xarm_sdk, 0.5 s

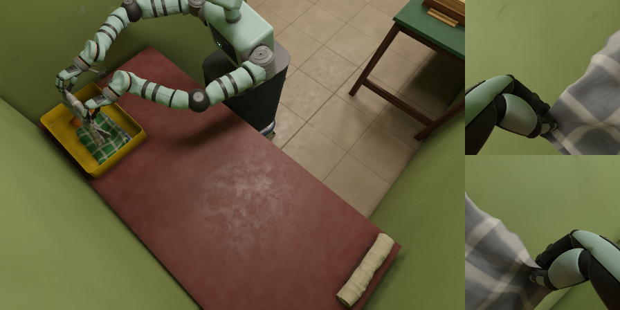R 805 -170 264, 63 8 -77, 76 10 64, 0, tips 14 33 105, 18 45 105, 5 42 106. L 782 7 262, 64 8 -77, -76 -10 -64, 0, tips 13 -29 105, 18 -41 105, 3 -43 105. Base. Camera 685 775 1178, -25 -31 -91, -80 60 1
right.set_servo_cartesian([804.8, -169.6, 263.5, 140.2, -0.1, 97.5])
right.set_gripper_position(0)
right.move_thumb(13.5, 32.8, 104.6)
right.move_index(18.3, 45.3, 105.0)
right.move_middle(4.7, 41.7, 106.0)
left.set_servo_cartesian([782.2, 7.1, 262.5, -140.2, -0.2, -82.6])
left.set_gripper_position(2)
left.move_thumb(12.9, -29.1, 105.0)
left.move_index(18.3, -41.0, 105.1)
left.move_middle(3.1, -42.8, 105.3)
base.move(0.0, 0.0, 0.0)

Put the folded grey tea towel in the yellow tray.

right.set_servo_cartesian([804.0, -169.5, 265.9, 140.1, -0.1, 97.5])
right.move_thumb(14.5, 49.8, 97.7)
right.move_index(16.8, 34.1, 100.1)
right.move_middle(4.1, 34.1, 101.9)
left.set_servo_cartesian([780.7, 7.2, 265.5, -140.0, -0.2, -82.6])
left.set_gripper_position(0)
left.move_thumb(14.9, -49.4, 97.8)
left.move_index(15.9, -27.3, 98.9)
left.move_middle(3.7, -36.4, 102.0)
base.move(0.1, 0.0, 0.0)
